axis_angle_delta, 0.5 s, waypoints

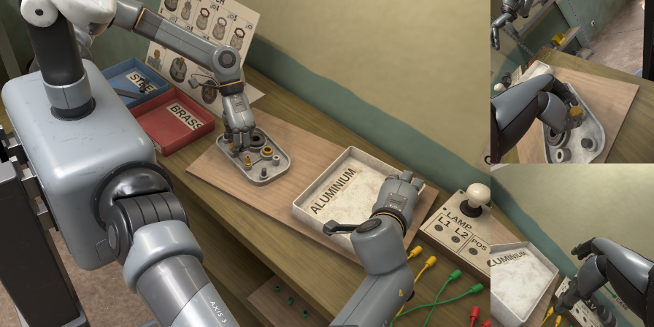R 540 -288 196, 49 19 -85, 73 45 52, 96, tips 17 -13 122, 29 106 123, 6 107 125, -18 107 121. L 445 152 57, -2 1 -100, 11 99 1, 18, tips 17 -26 124, 25 -62 124, 6 -59 125, -14 -43 56. Camera -61 -655 969, 39 58 -72, 84 -54 2

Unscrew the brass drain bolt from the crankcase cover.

right position: 0.0 -0.1 0.0; thumb: 0.0 0.0 0.0; index: 0.0 0.0 0.0; middle: 0.0 0.0 0.0; ring: 0.0 0.0 0.0
left position: 0.1 0.0 -0.1; rotation: 0.00 -0.01 1.00 36.0; gripper: 0.3; thumb: 0.1 -1.6 -0.4; index: -0.1 0.8 -0.2; middle: 0.0 0.7 -0.3; ring: 0.0 0.0 0.0
